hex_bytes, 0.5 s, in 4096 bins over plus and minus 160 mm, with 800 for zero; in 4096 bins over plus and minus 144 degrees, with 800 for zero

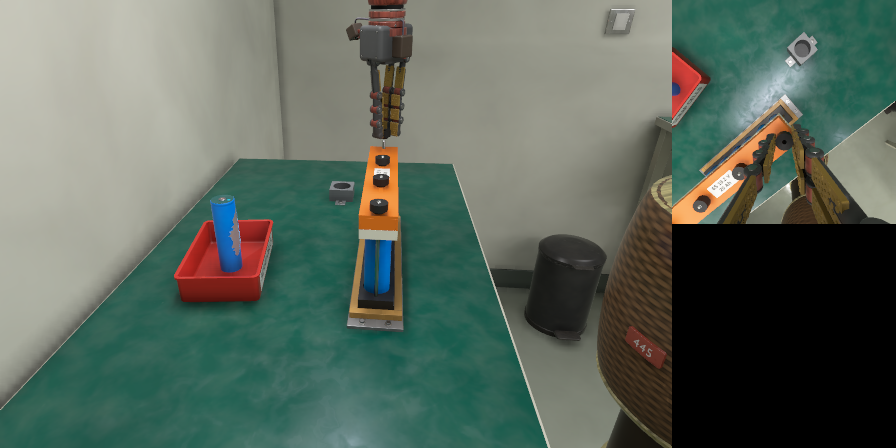R 90 225 862, 1 100 0, 71 -1 70, 23. Base. Camera 444, -1 45 89, 100 1 0

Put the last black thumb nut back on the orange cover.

8027F385A800800800E4D800800800
